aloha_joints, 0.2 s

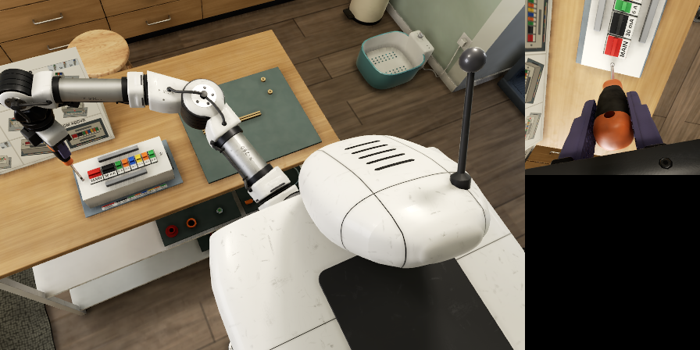R joints -10 105 -89 64 -76 96 138, 695 438 246, -2 2 -100, -88 -47 1, 31. Torso joints 644. Base. Camera 74 230 1118, 38 -24 -89, -40 -91 8
[-0.181, 1.825, -1.550, 1.121, -1.326, 1.683, 2.405, 0.28, 0.644, 0.000, 0.000, 0.000]

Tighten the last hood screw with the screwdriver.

[-0.199, 1.811, -1.530, 1.089, -1.347, 1.715, 1.890, 0.19, 0.644, 0.000, 0.000, 0.000]
